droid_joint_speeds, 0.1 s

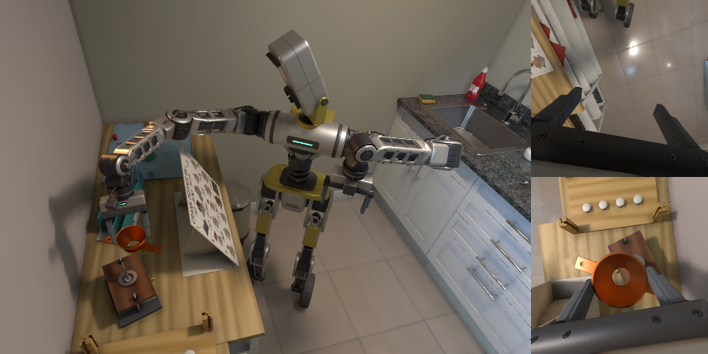R joints 110 41 -111 41 -61 79 -39, 623 -387 268, 30 22 -93, 59 -81 0, 78. L joints 131 45 -101 108 -57 99 -117, 365 174 344, 0 0 -100, 0 100 0, 110. Torso joints 480. Base. Camera 1124 84 1047, -74 -15 -66, -27 96 8

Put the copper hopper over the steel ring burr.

[0.06, 0.00, -0.14, 0.18, -0.20, -0.27, 0.85, 0.38, 0.00, 0.00, 0.00, 0.00, 0.00, 0.00, 0.01, 0.00, 0.000, 0.000, 0.000, 0.00]
